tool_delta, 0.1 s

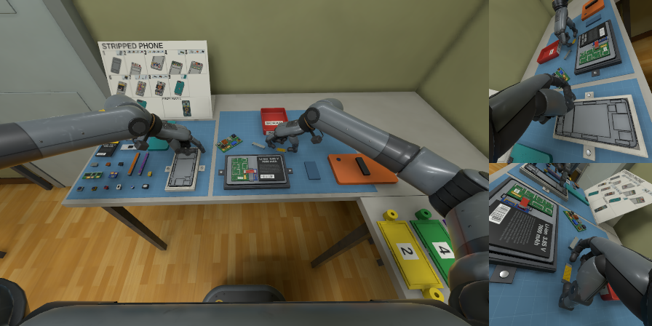R 142 532 494, -1 100 0, -92 -1 39, 27, tips 17 17 107, 27 76 109, 6 44 75, -13 40 67. L -205 478 415, -5 100 -3, -84 -6 -54, 0, tips 35 -77 95, 30 -110 121, 6 -40 65, -13 -38 59. Base. Head 0 52. Camera 1339, 0 78 62, 100 0 0

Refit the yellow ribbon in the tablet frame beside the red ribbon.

R500500507500500501499t500500500i500499500m500500500r500500500 L500500500t500500500i500501500m500500501r500500500 B500500500 E500499
